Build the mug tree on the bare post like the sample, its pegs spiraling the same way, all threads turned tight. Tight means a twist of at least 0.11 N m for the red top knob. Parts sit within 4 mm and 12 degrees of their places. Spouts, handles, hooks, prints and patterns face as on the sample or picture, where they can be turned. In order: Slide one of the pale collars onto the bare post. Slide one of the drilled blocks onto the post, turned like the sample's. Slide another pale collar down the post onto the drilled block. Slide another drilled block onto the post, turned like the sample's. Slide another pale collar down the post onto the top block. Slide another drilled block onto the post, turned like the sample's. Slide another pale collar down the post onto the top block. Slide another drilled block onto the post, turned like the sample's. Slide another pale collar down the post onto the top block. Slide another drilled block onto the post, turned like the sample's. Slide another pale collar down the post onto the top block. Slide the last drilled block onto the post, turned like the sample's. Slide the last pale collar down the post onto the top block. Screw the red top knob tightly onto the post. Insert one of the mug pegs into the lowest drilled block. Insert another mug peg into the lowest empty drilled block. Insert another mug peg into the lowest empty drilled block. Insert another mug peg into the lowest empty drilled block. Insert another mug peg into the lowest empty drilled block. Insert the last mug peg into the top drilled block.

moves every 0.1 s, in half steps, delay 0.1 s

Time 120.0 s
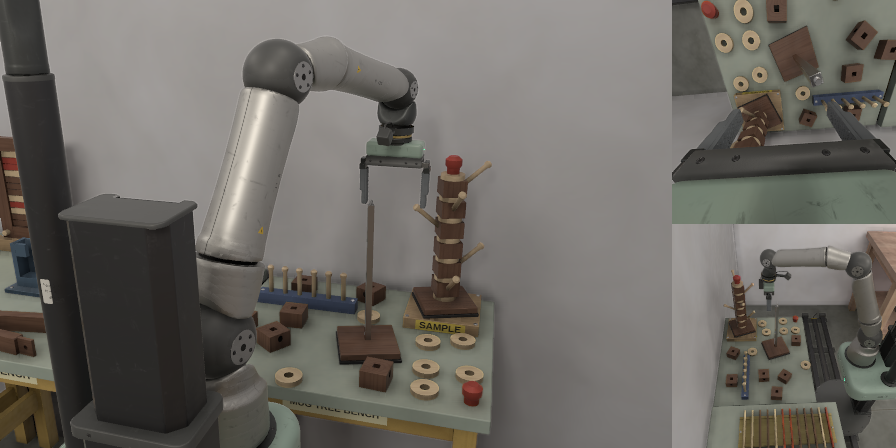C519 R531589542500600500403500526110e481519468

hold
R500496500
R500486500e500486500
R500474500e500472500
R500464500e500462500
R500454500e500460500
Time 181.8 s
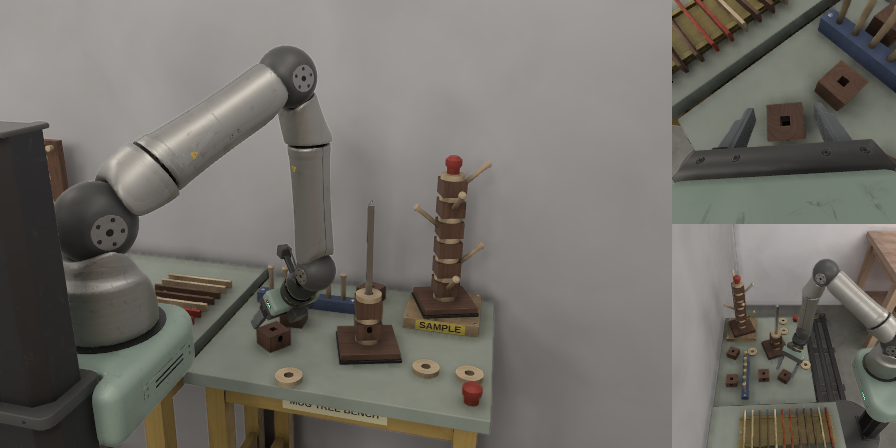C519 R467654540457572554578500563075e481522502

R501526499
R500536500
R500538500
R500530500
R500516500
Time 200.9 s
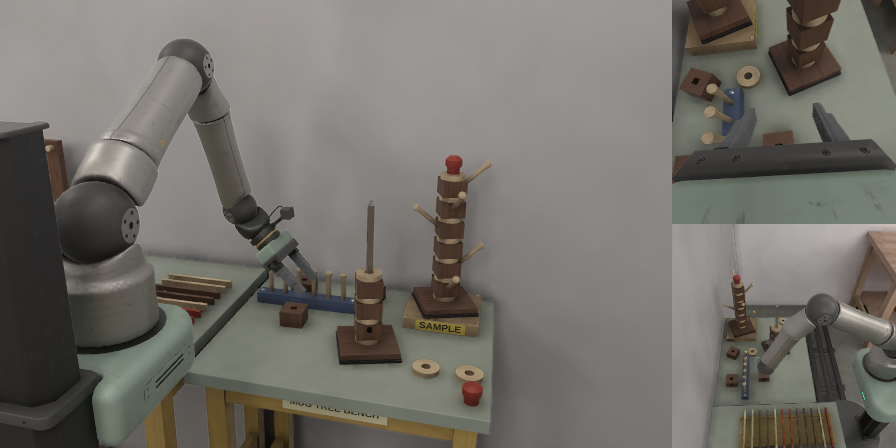C519 R485644559567572481473499404073e432522530

R472544521500494500500
R486528509500496500500
R497514503
hold
hold
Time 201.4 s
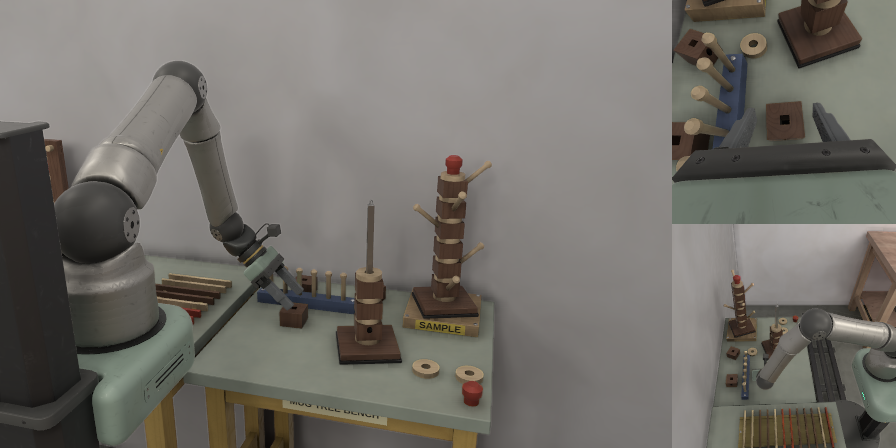C519 R479654564568572485478500402073e428530535

hold
R500512500
R500526500
R500536500
R500536500e506532511
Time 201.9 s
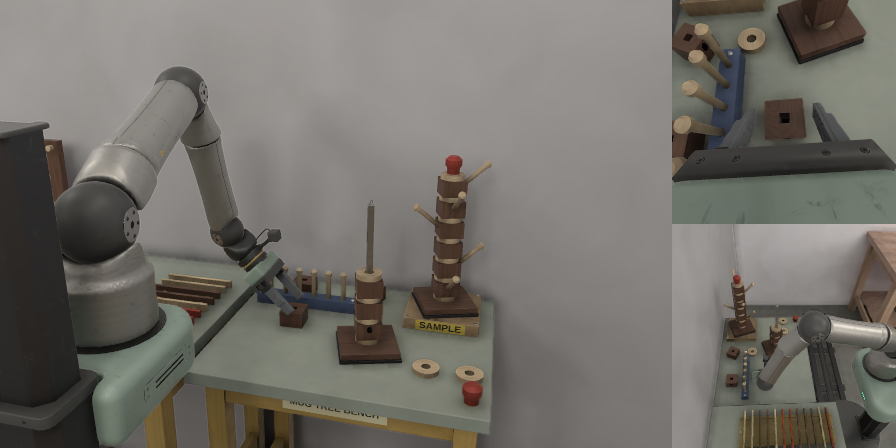C519 R479658564568572485478500402073e428533536

R500528500
R501516501
R500506500
hold
hold
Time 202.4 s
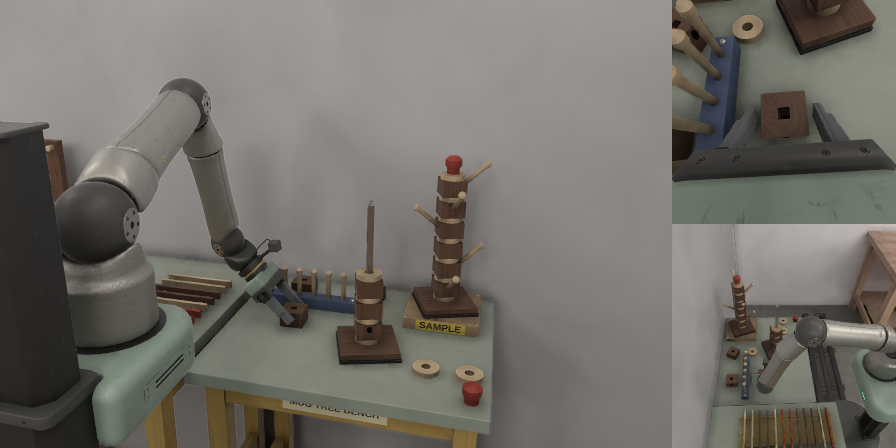C519 R479663564568572485478500402073e429538537

R500500500500500500460
R500502500500500500460
R500502500500500500460
R500502500500500500490
R500502500500500500490
R500502500500500500490
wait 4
R501490499
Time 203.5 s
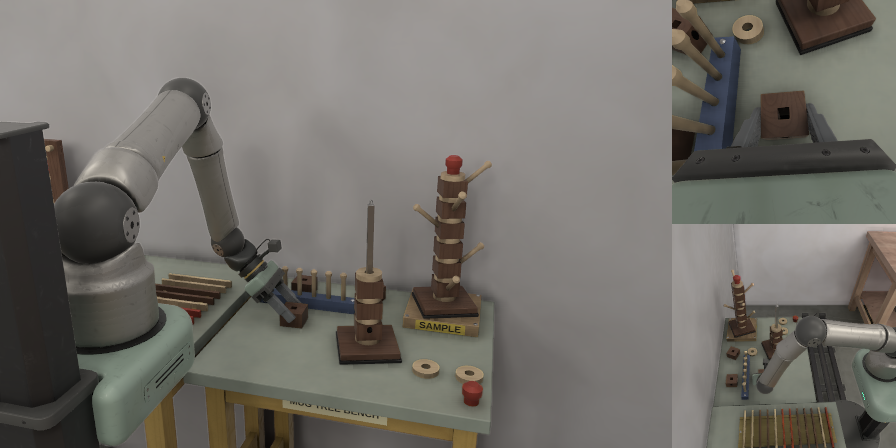C519 R479663564568572485478500402054e429538537

R501474499
R504448496
R507426493500498500500
R516412485500494500500
R525408479500492500500
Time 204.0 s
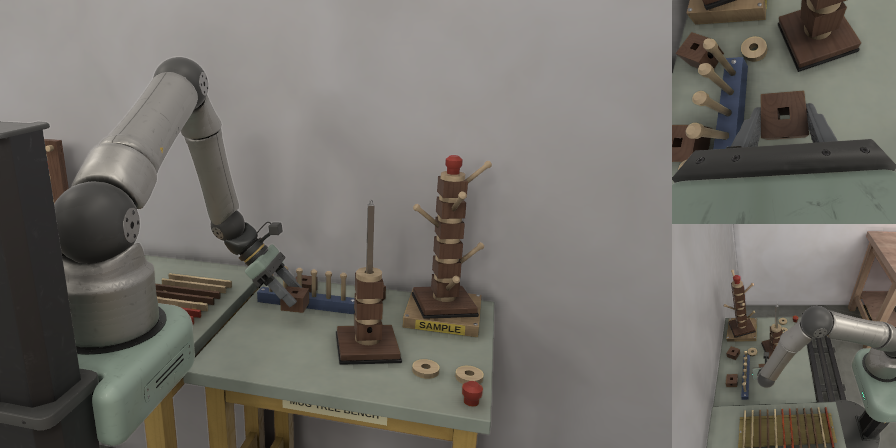C519 R480650562568572486480500402054e429529534

R529406475500492500500
R530406474499492499500
R532406472499492499500
R532406472500490500500
R530406474500490500500
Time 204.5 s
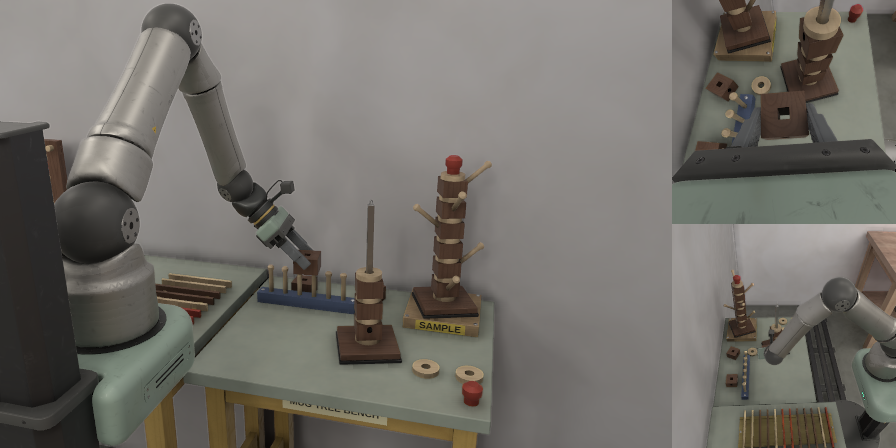C519 R489624555569572492488500401054e431506519

R530406474500492500500
R530408474500492500500
R532408472500492500500
R534410472499492499500
R540412472499490499500
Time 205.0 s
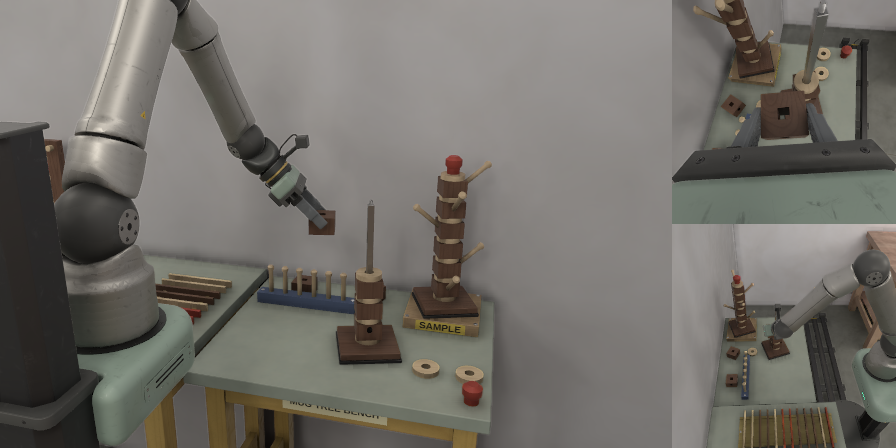C519 R497598547569572498497500400054e432488498

R547414470500492500500
R553420467500494500500
R563434468500494500500
R570450469500494500500
R561472475
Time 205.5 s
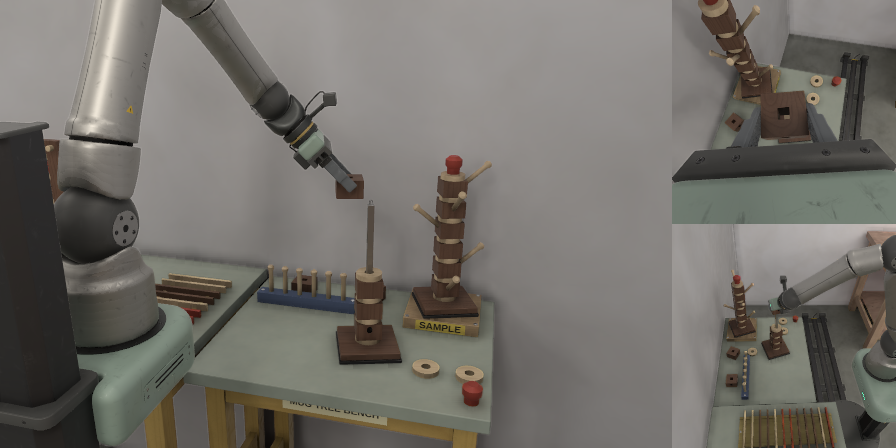C519 R512577539569572503504500400054e432479479

R546490483
R527508489
R511518494
R501514499
hold
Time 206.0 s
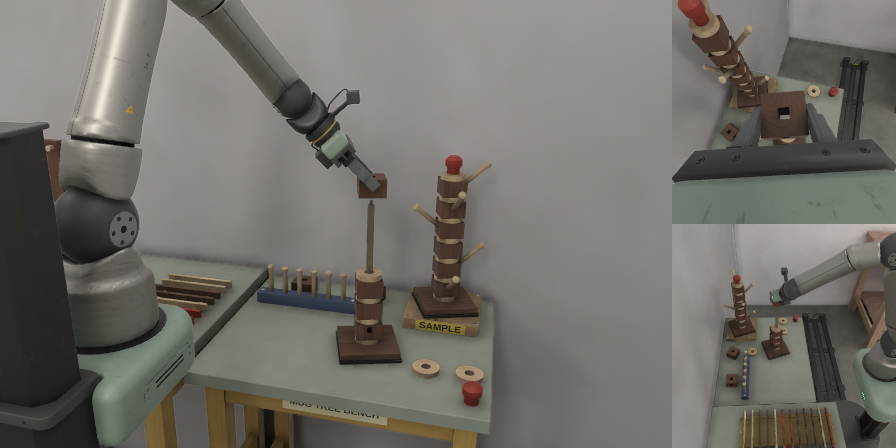C519 R521577535569572503505500400054e435479477

hold
hold
R501510501500498500500
R501520501
R500522500
R499522499
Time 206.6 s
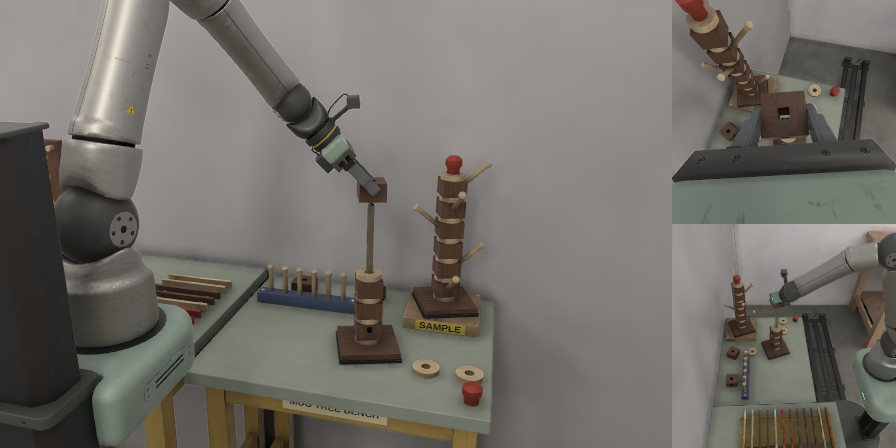C519 R521579535569572504506500400054e435480479

R499524499
R500530500
R500546500
R500566500
R501582501
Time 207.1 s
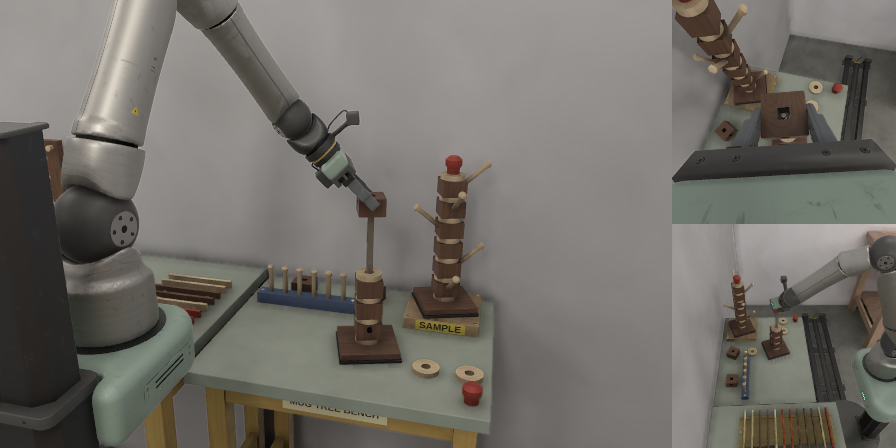C519 R521588535569572504506500400054e437482485

R500592500e523540563
R500590500e526544560
R500582500
R500562500
R500542500
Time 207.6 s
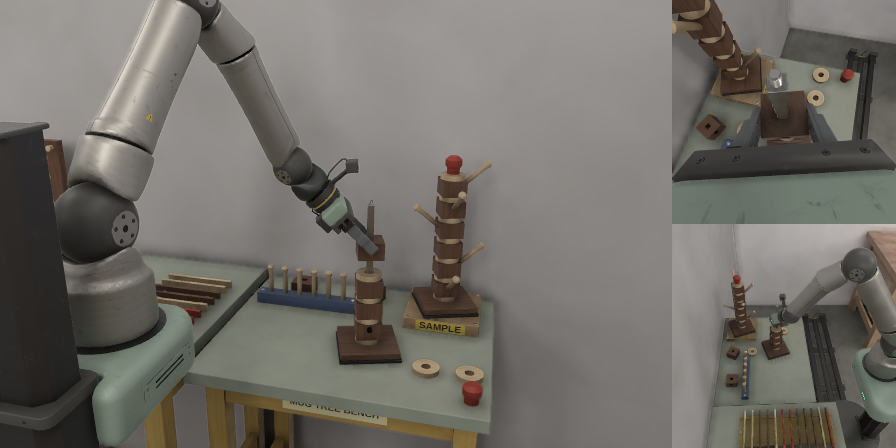C519 R521612535569572504506500400054e443493501

R500522500
R500512500501500499519
R500504500
R500504500
hold
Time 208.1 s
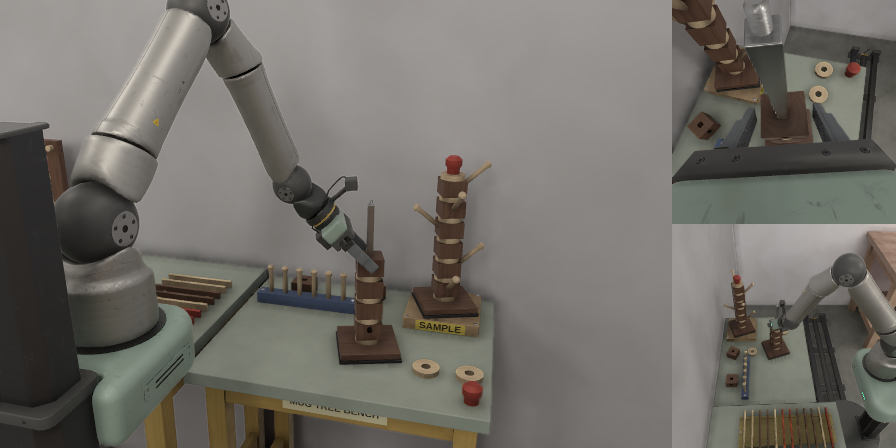C519 R521618535569572504506500400073e446497505

hold
hold
R489494500
R474488498
R456478494
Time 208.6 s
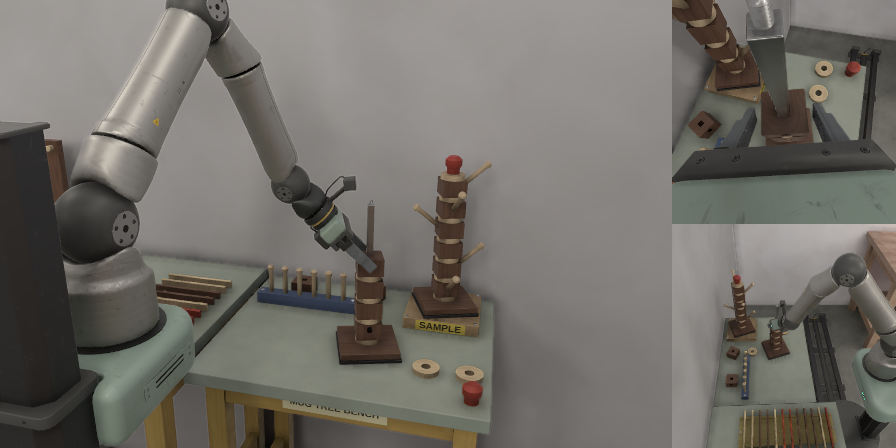C519 R519618535569572504506500400073e445497505

R446474488500500503500
R451486468500500506500
R467502447499500507500
R483518427498500511500
R499532414498500514500
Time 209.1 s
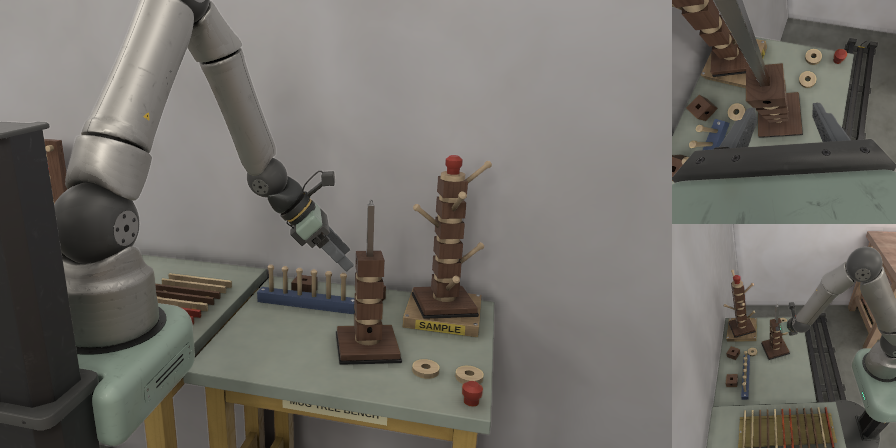C519 R508615526566575504507500400073e440490498

R524542419500502511500
R547548432500502508500
R566552450499500504500
R578552469499500499500
R587550486501500496500
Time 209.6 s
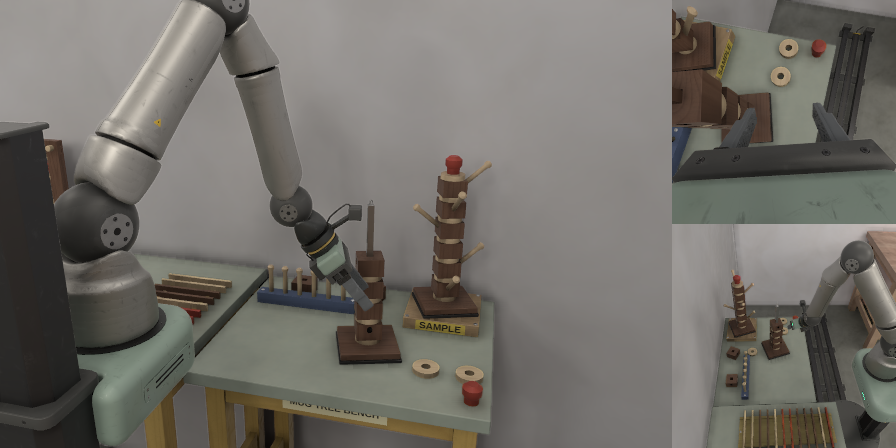C519 R519627508560580503506500400073e456493493

R590548494501500496500
R592546498500500494500
R591546503500498492500
R592546501501500493500
R592546501501500493500
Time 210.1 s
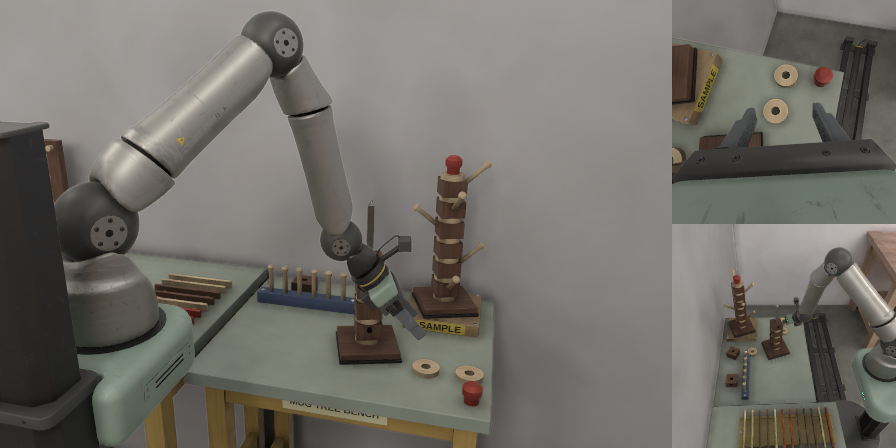C519 R544641506564576504506500400073e476509495

R591546503501500493500
R588548503501500493500
R575552502500500494500
R558554502500500494500e533568506
R533544503e521548504
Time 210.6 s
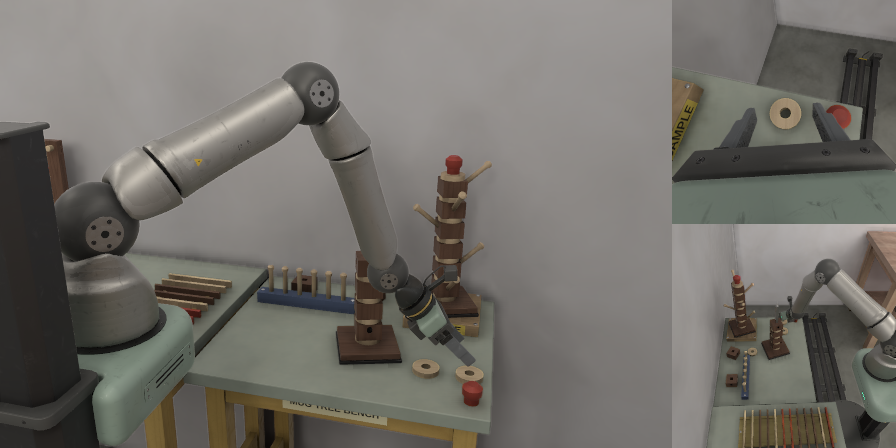C519 R568655506568573503505500400073e490528494

R513530501e513530501
R503514500e506514500
Re501504501
hold
hold
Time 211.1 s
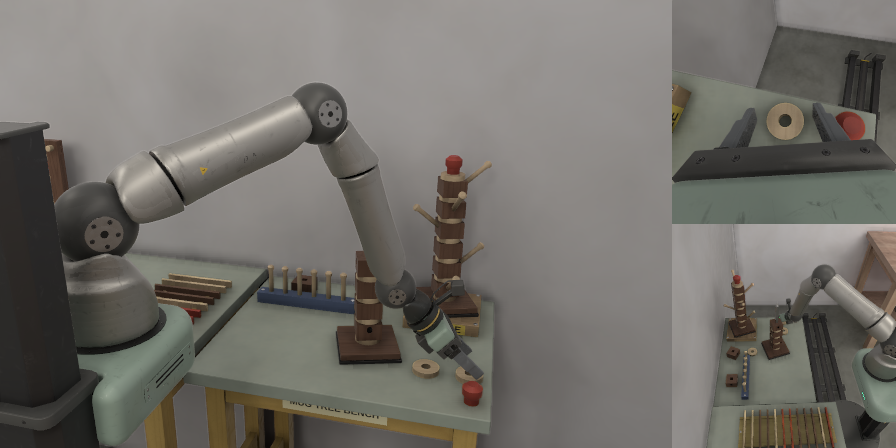C519 R571661507569572504505500400073e494536495

R500508500
R500516500
R500522500
R499522499
R500514500
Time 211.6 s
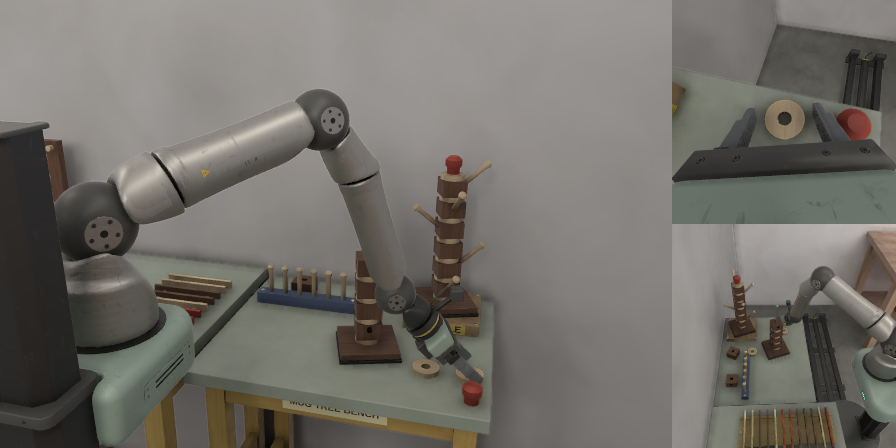C519 R571664507569572504505500400073e495539495

R499510501500498500460
R499506501500498500460
R500504500500500500460
R501502501500500500490
R500502500500500500490
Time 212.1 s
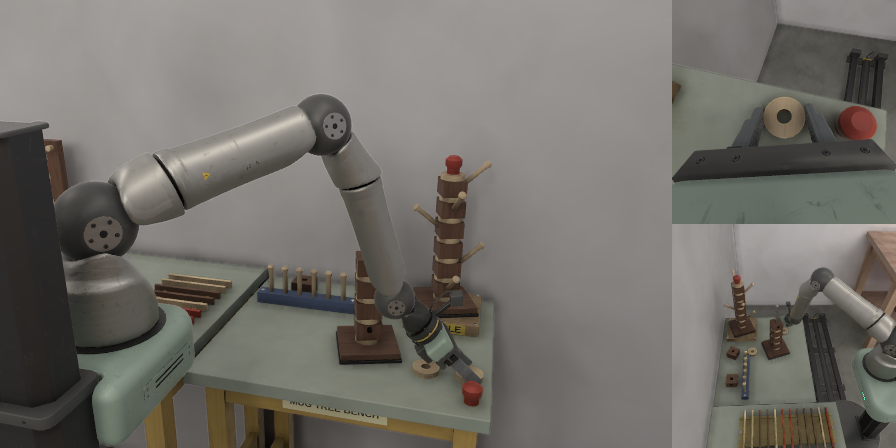C519 R571666507569572504506500400053e496541495

R500502500500500500490
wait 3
R500490500
R500474500500502500500
R497448500500504500500
R492426500500510500500
R481412496500518500500
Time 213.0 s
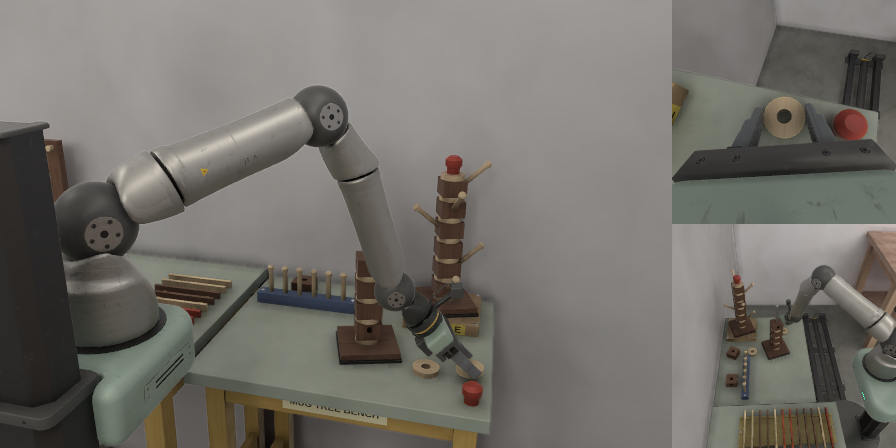C519 R570660507570572503505500400053e493535495

R473408497500526500500e416436558
R473414494499528501500
R474424495499528501500
R476442491499526501500
R481454496497520500500e370568627
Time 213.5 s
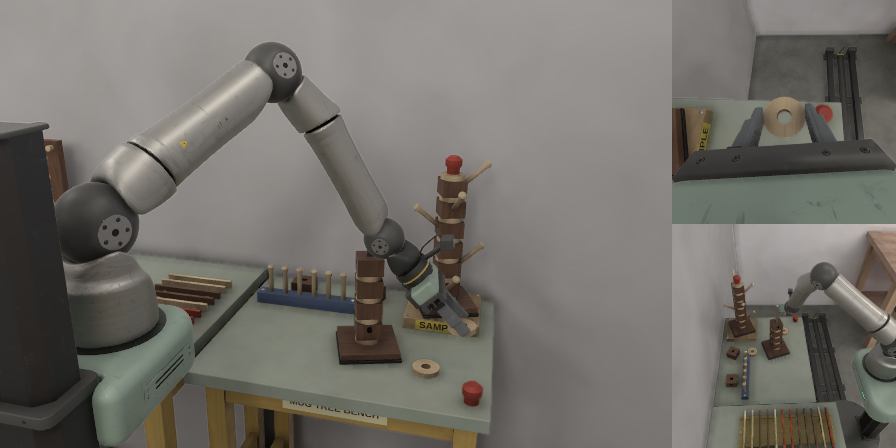C519 R564637505568573488483500402053e472520510

R492458506500512497500e375592619
R490458507500510497500e405578578
R490464499500510497500e434558548
R489468498499512499500e453542530
R486462498499516501500
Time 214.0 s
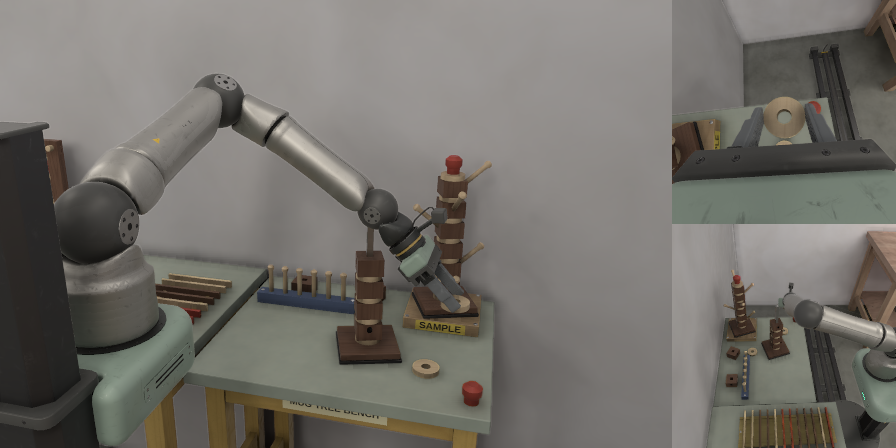C519 R560625505566572479470500405053e445537533

R477438498499524501500
R466416501500532500500
R459410508499536499500
R458414513499536499500
R454422520500536500500e469534510
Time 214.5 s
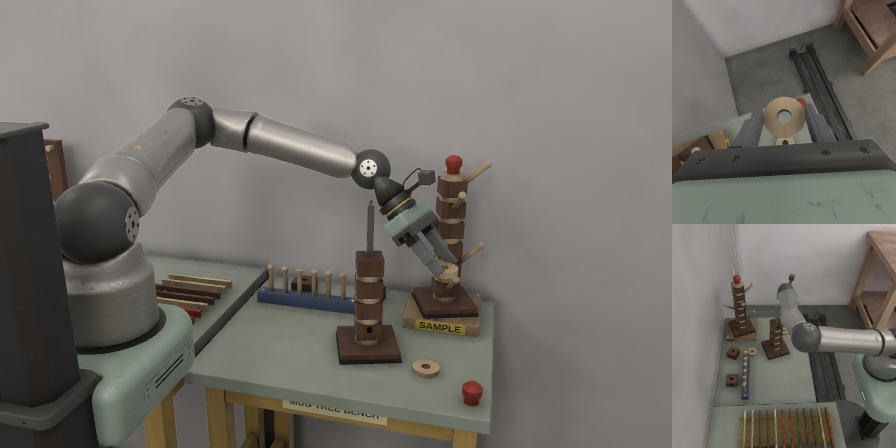C519 R552607506559572464447500415053e430549540

R450428527500536500500e478526506
R449438537499536501500e483516503
R445444547499536501500e490510502
R442452553499536501500e496508502
R438458560501536501500e497502500
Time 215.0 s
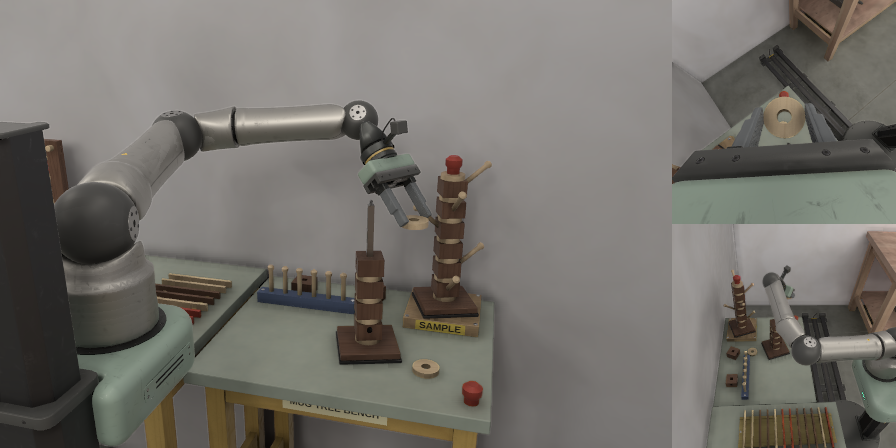C519 R538587515543572446422500438053e423555542

R440462564501534501500
R444468560500532503500
R456482547500526503500
R470498532501518501500
R486514517
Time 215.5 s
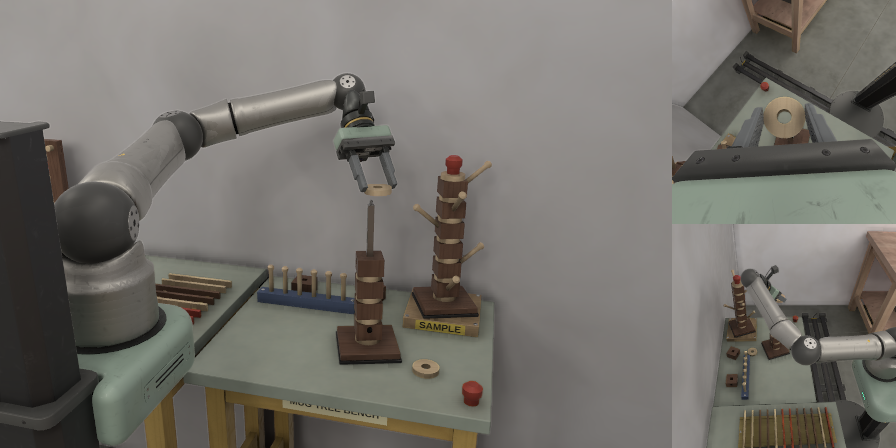C519 R522577531525572435407500464053e423554542

R496520507501504501500
R500514503
hold
hold
R500510500
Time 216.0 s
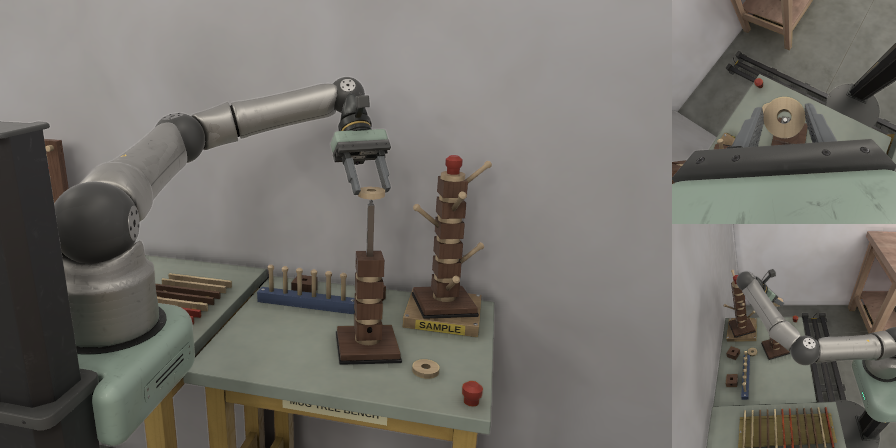C519 R520580533521572434405500469053e424555542

R500520500
R500524500497498500500
R500524500
R500526500500500500500
R500530500
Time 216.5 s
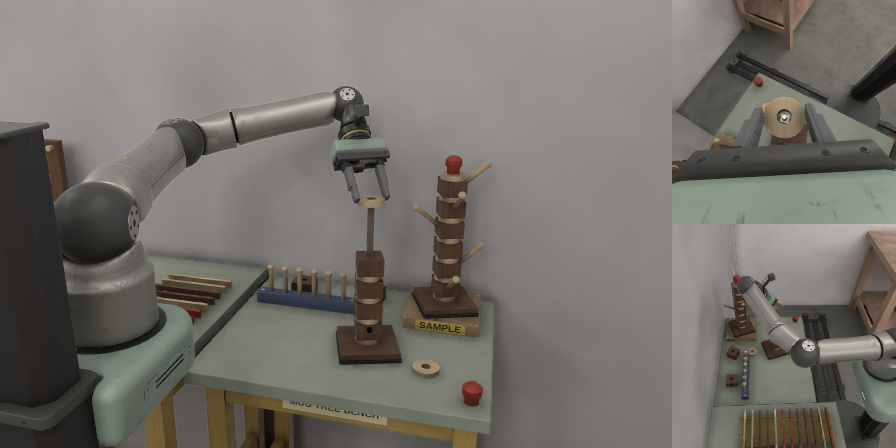C519 R520585534522572434405500468053e423558542

R500550500
R500568500
R500580500
R500582500
R500564500
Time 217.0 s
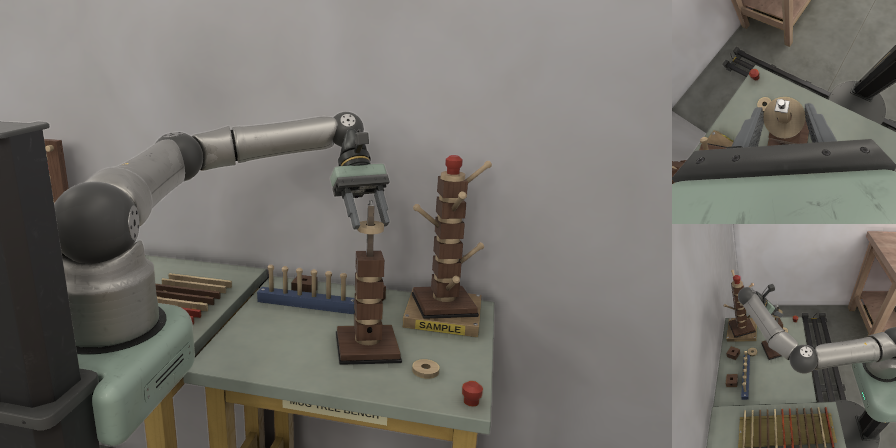C519 R520600533522572434405500469053e422566543

R500544500
R500526500
R499514501500500500520
R499506501
R500502500
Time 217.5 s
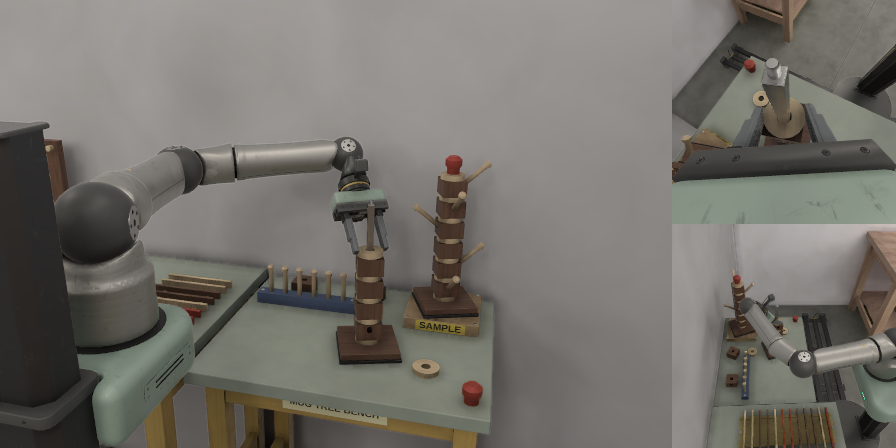C519 R520612533522572434405500469062e422572543

hold
hold
R500500500
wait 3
R495494511
R490486526
R482480549503500500500
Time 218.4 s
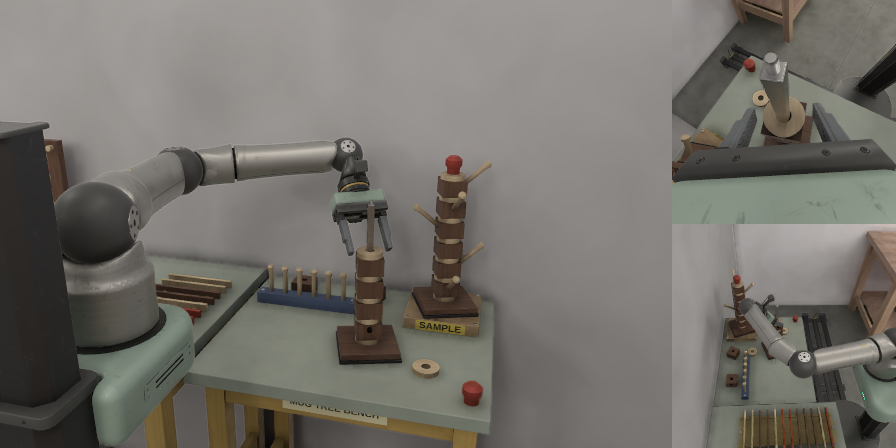C519 R520612534522572434405500469073e422572543

R474480569504504501500
R464502579513510504500
R457532581521516506500
R452550578527522506500
R452556578530524506500
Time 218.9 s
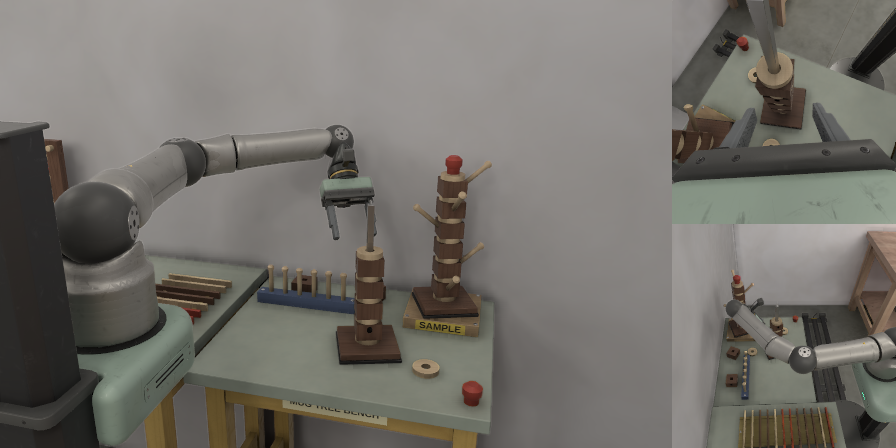C519 R511611553516578439403500475073e424568543

R452558578530524506500
R452560578531522505500
R453560579531522502500
R453558579531524502500
R456558579531524499500
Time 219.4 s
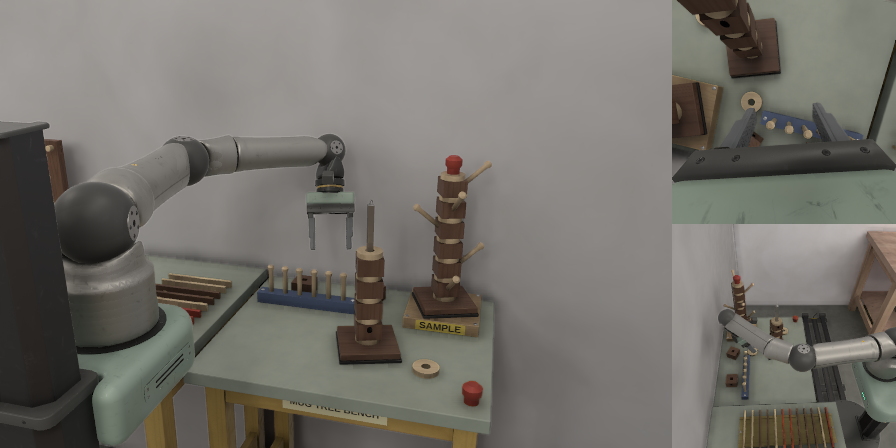C519 R498627575501592462400500497073e425567543

R456558579530522498500
R455558581530522498500
R459558576531522496500e476524502
R464562568527520495500e476532499
R472566553521516495500e484532499
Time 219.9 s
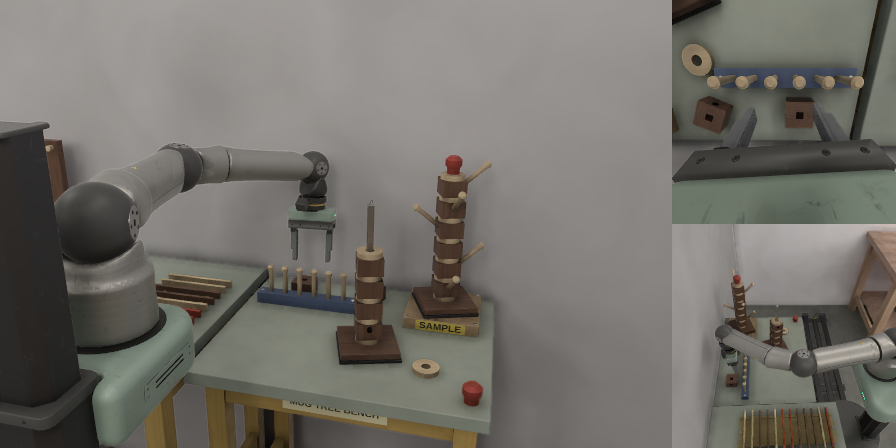C519 R486644597498599490402500520073e421571543

R485554530514508497500e492528500
R495536511
R497518503
R500504500500502500500
hold
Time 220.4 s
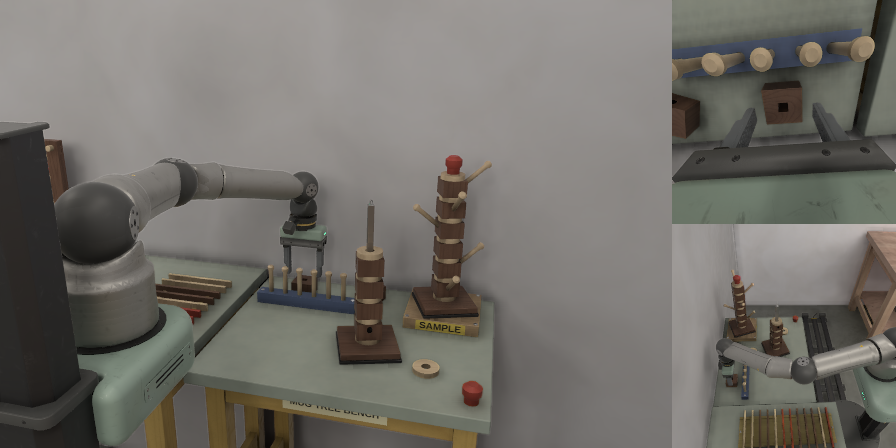C519 R482656605500600500404500527073e419578542

hold
R501508499
R503516500
R503522500
R500522500
